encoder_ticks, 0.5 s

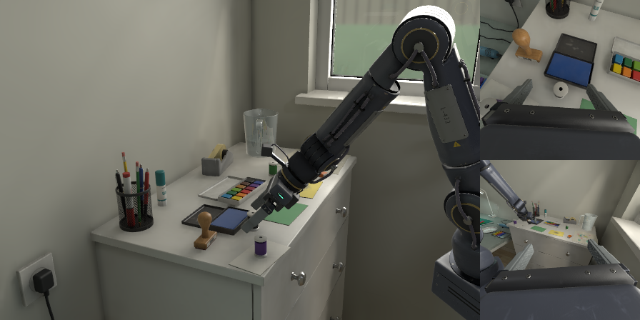R joints 4 -17 -9 140 73 60 43, 322 -99 232, 46 87 -16, 88 -43 20, 110. L joints 24 10 -20 120 70 -19 114, 357 566 38, 35 59 -73, 86 -51 0, 110. Torso joints 541. Camera -562 899 514, 90 -30 -33, -32 -95 -2
2097,1859,1944,3644,2881,2730,2534,110,2325,2157,1825,3414,2841,1827,3348,110,541

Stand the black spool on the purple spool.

2097,1859,1944,3644,2881,2730,2534,110,2326,2157,1824,3411,2852,1834,3338,65,541
